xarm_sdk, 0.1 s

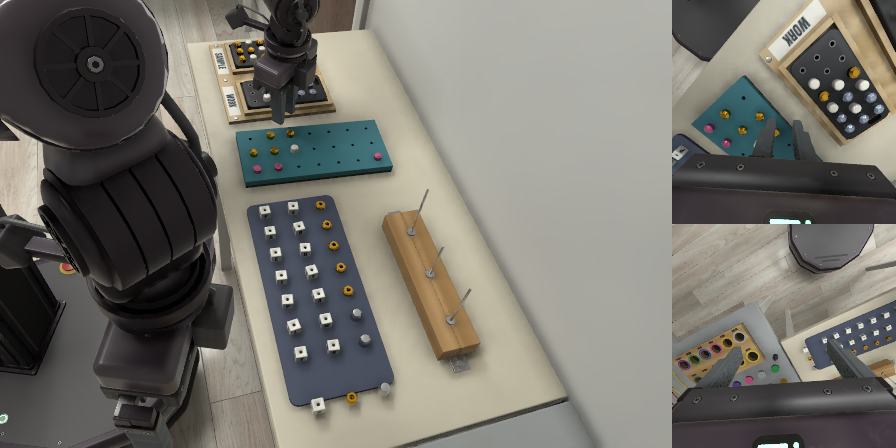R 407 -326 257, 0 0 -100, 0 100 0, 110. L 424 209 51, 0 0 -100, 43 90 0, 21. Base. Camera 496 -490 693, 4 60 -80, 99 8 12
right.set_servo_cartesian([406.5, -325.8, 257.5, 180.0, -0.1, 180.0])
right.set_gripper_position(850)
left.set_servo_cartesian([424.3, 208.8, 50.5, 180.0, 0.0, 154.7])
left.set_gripper_position(166)
base.move(0.0, 0.0, 0.0)

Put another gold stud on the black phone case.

right.set_servo_cartesian([405.6, -326.0, 257.4, 179.9, -0.1, 180.0])
left.set_servo_cartesian([435.7, 192.0, 48.9, 180.1, -0.1, 154.1])
base.move(0.0, -0.1, 0.0)
